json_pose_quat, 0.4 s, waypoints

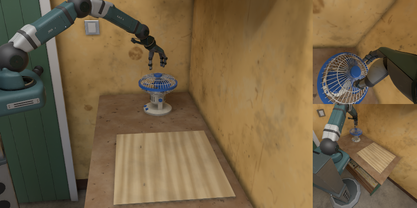R 784 131 275, 0 0 -100, 99 16 0, 70, tips 15 4 124, 24 89 126, 6 89 126. Base. Camera -33 -1189 777, 47 77 -43, 85 -52 1
{"arm": {"position": [0.784, 0.131, 0.275], "rotation": [0.001, 0.649, 0.761, 0.000], "gripper": 0.070, "thumb": [0.015, 0.004, 0.124], "index": [0.024, 0.089, 0.126], "middle": [0.006, 0.089, 0.126]}, "base": [0.000, 0.000, 0.000]}

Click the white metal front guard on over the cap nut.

{"arm": {"position": [0.708, 0.117, 0.298], "rotation": [0.001, 0.649, 0.761, -0.001], "index": [0.024, 0.089, 0.125]}}
